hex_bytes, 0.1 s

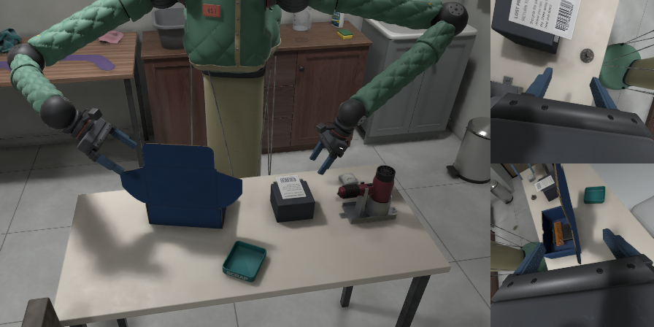R -333 702 978, 77 64 -5, -9 2 -100, 110. L 250 865 1167, -44 89 -10, -20 0 98, 72. Base. Camera 964, 0 60 80, 100 0 0

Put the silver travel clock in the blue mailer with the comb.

8008008008008008000006F47F27A580A81C7DB507800800800
